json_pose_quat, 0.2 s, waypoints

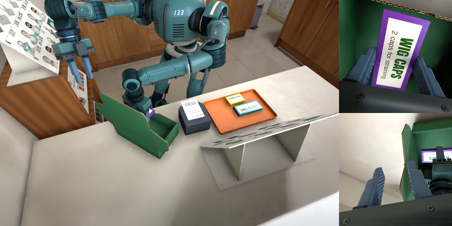R 636 -28 315, 27 25 -93, -96 3 -28, 36. L 561 122 100, -1 0 -100, 2 100 0, 56. Base. Camera 895 500 717, -52 -36 -78, -52 85 -4
{"right": {"position": [0.636, -0.028, 0.315], "rotation": [0.189, -0.697, 0.692, -0.010], "gripper": 0.036}, "left": {"position": [0.561, 0.122, 0.100], "rotation": [0.005, -0.011, -1.000, 0.000], "gripper": 0.056}, "base": [0.000, 0.000, 0.000]}

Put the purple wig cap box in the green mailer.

{"right": {"position": [0.636, -0.027, 0.315], "rotation": [0.189, -0.697, 0.691, -0.009]}, "left": {"position": [0.570, 0.109, 0.044], "rotation": [0.001, -0.016, -1.000, 0.002], "gripper": 0.053}}
